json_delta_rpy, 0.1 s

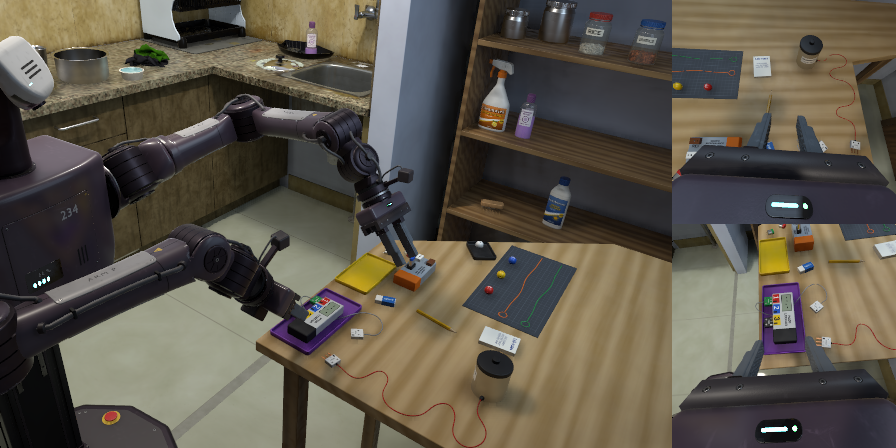R 482 199 105, 8 67 -74, 99 -12 0, 59. L 624 411 154, 64 -12 -76, -18 -98 0, 36. Camera 913 -496 754, -39 78 -50, 88 47 6

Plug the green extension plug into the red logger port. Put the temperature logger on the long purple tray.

{"right": {"position": {"x": -0.2, "y": -1.1, "z": 1.6}}}
